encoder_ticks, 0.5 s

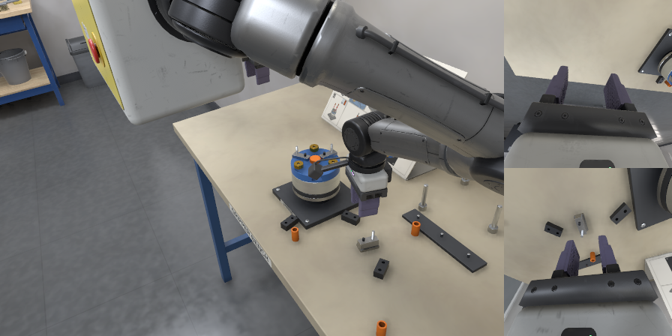R joints 55 41 -106 117 46 -71 -73, 317 -158 115, 1 0 -100, 33 94 0, 34. L joints 48 74 -79 124 63 -72 50, 350 358 229, 0 0 -100, -6 -100 0, 60. Torso joints 598. Base. Camera -140 -662 698, 32 75 -58, 88 -46 -11
2672,2514,840,3381,2568,1243,1222,34,2596,2890,1151,3459,2770,1223,2616,60,598,0,0,2048

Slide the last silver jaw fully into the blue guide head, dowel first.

2650,2525,819,3323,2546,1305,1160,34,2596,2889,1151,3459,2770,1223,2616,60,598,0,0,2048
